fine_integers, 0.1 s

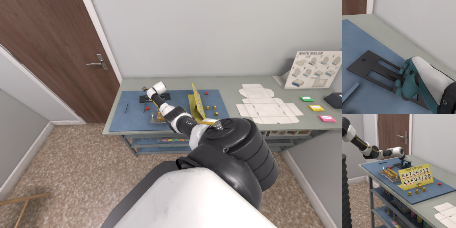R 618 -458 866, 12 10 -99, 79 -62 3, 8, tips 17 31 107, 18 64 108, 6 43 74, -10 40 66, -21 39 60. Base. Head -46 53. Camera 44 -58 1548, 42 -43 -80, -72 -70 0
61763,-45761,86617,-27813,-13553,-2392,791,1734,3053,10658,1788,6374,10777,575,4313,7370,-986,4028,6612,-2127,3926,5967,0,0,0,-7997,9210

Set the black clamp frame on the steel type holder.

61759,-45743,86276,-27816,-13549,-2396,790,1732,2957,10644,1694,6339,10780,566,4316,7383,-994,3961,6600,-2126,3926,5896,8,1,-2,-7997,9210
